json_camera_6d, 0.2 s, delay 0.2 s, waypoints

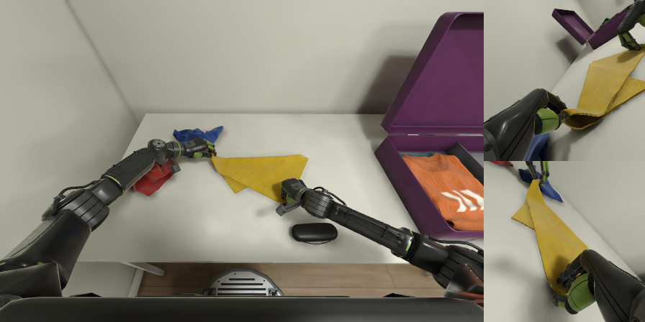R 172 144 723, -1 54 84, -27 -81 52, 17, tips 15 17 124, 21 49 125, 4 50 125, -12 49 122, -28 54 109. L -142 -19 799, 37 39 84, -76 64 3, 0, tips 17 -57 121, 21 -70 127, 4 -61 123, -13 -60 122, -27 -62 109. Base. Head 0 52. Camera 676, 0 -62 -79
{"right": {"position": [0.172, 0.144, 0.723], "rotation": [-0.964, 0.222, -0.148, -0.266, -0.813, 0.518], "gripper": 0.017, "thumb": [0.015, 0.017, 0.124], "index": [0.021, 0.049, 0.125], "middle": [0.004, 0.050, 0.125], "ring": [-0.012, 0.049, 0.122], "little": [-0.028, 0.054, 0.109]}, "left": {"position": [-0.142, -0.019, 0.799], "rotation": [0.530, 0.658, -0.535, -0.764, 0.644, 0.035], "gripper": 0.000, "thumb": [0.017, -0.057, 0.121], "index": [0.021, -0.070, 0.127], "middle": [0.004, -0.061, 0.123], "ring": [-0.013, -0.060, 0.122], "little": [-0.027, -0.062, 0.109]}, "base": [0.000, 0.000, 0.000], "head": [0.001, 0.906]}

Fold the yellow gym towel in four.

{"right": {"position": [0.173, 0.147, 0.726], "rotation": [-0.963, 0.222, -0.154, -0.269, -0.813, 0.516], "gripper": 0.000, "thumb": [0.019, 0.062, 0.109], "index": [0.019, 0.028, 0.115], "middle": [0.005, 0.038, 0.120], "ring": [-0.012, 0.047, 0.122], "little": [-0.028, 0.049, 0.109]}, "left": {"position": [-0.143, -0.019, 0.800], "rotation": [0.532, 0.658, -0.533, -0.762, 0.646, 0.037], "gripper": 0.000, "thumb": [0.020, -0.084, 0.103], "index": [0.020, -0.043, 0.117], "middle": [0.004, -0.058, 0.122], "ring": [-0.013, -0.060, 0.122], "little": [-0.027, -0.062, 0.109]}, "base": [0.000, 0.000, 0.000], "head": [-0.001, 0.907]}
